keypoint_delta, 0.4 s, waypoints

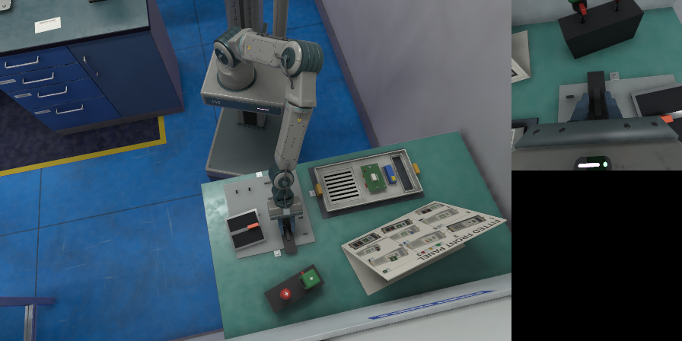R 81 1123 227, 12 79 -60, -98 0 -19, 29. Base. Camera 1176, -3 93 37, 100 3 0

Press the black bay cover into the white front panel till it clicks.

R502514501501498498501498498 B500500500
